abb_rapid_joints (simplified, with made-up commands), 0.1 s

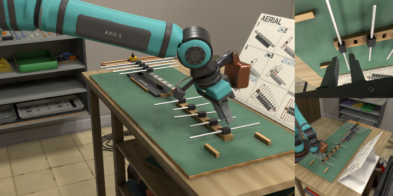R joints 26 6 99 13 51 -30, 746 -284 75, 44 -2 -90, 3 100 0, 21. Base. Camera 145 -1099 502, 39 85 -35, 91 -42 -3
MoveAbsJ [25.5,5.9,99.1,13.0,51.3,-29.6], v10, fine, tool0;
g_MoveTo 21.1;
Set_base [0.0,0.0,0.0];

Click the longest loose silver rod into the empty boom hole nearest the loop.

MoveAbsJ [25.5,5.9,99.4,13.0,51.0,-29.6], v20, fine, tool0;
Set_base [0.1,0.1,0.0];
